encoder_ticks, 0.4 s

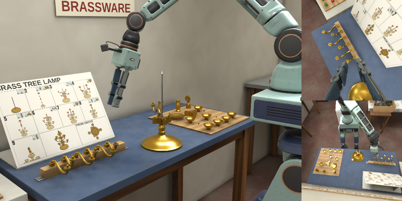R joints -1 41 37 95 -18 37 -28, 528 329 198, 12 30 -95, 94 -34 1, 27. Torso joints 401. Base. Camera -272 1116 460, 61 -76 -23, -78 -63 -1
2032,2510,2469,3130,1838,2464,1726,27,401,0,0,2048

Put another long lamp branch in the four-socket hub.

1987,2505,2426,3135,1841,2432,1814,27,401,0,0,2048
